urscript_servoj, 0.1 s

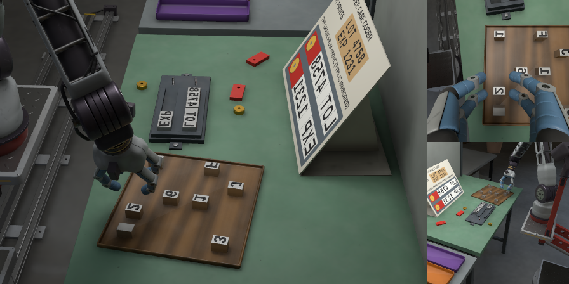R joints 43 23 120 25 55 -54, 650 -211 85, 6 42 -91, 99 -13 1, 39, tips 18 -27 147, 18 28 146, -18 28 147, -18 -28 147. Torso joints 355. Camera 857 -1201 927, -4 80 -60, 100 5 -1
servoj([0.7575, 0.4007, 2.0980, 0.4397, 0.9528, -0.9397])
rq_move(176)
set_thumb([0.018, -0.027, 0.147])
set_index([0.018, 0.028, 0.146])
set_middle([-0.018, 0.028, 0.147])
set_ring([-0.018, -0.028, 0.147])
set_torso([0.355])

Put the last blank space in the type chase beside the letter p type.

servoj([0.8345, 0.4709, 2.0140, 0.4012, 0.9796, -0.9643])
set_index([0.018, 0.027, 0.147])
